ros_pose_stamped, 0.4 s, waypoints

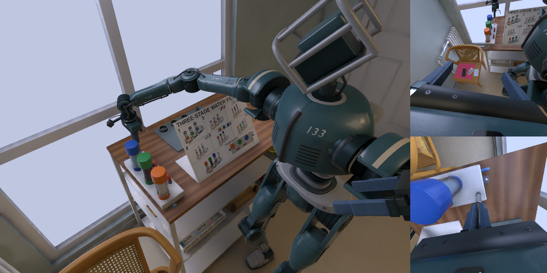R 480 -591 137, 0 0 -100, 19 -98 0, 7. L 260 249 515, 42 -68 -60, -90 -22 -38, 110. Base. Camera 602 356 882, -36 -68 -64, -87 50 -4
right_pose: {position: {x: 0.4798, y: -0.5908, z: 0.1371}, orientation: {x: -0.995, y: -0.096, z: 0.002, w: 0.002}}
right_gripper: {position: 0.0073}
left_pose: {position: {x: 0.2604, y: 0.2487, z: 0.5151}, orientation: {x: 0.649, y: -0.615, z: 0.433, w: 0.116}}
left_gripper: {position: 0.1100}
base: {forward: 0.0000, left: 0.0000, turn_left: 0.000}

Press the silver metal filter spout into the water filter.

right_pose: {position: {x: 0.4798, y: -0.5908, z: 0.1291}, orientation: {x: -0.995, y: -0.096, z: 0.001, w: 0.000}}
right_gripper: {position: 0.0000}
left_pose: {position: {x: 0.2608, y: 0.2484, z: 0.5145}, orientation: {x: 0.649, y: -0.615, z: 0.433, w: 0.116}}
base: {forward: 0.0001, left: 0.0000, turn_left: 0.000}
